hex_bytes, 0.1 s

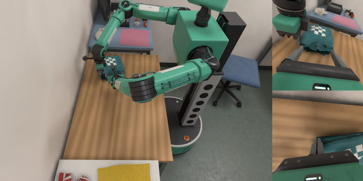R -215 937 951, -5 100 4, -25 -5 97, 2. L -107 899 905, -22 48 85, 97 -1 25, 100. Base. Camera 999, 4 76 65, 100 -5 0

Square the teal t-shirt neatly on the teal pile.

7F0808800800800800FDA80080080080080080017B800800800
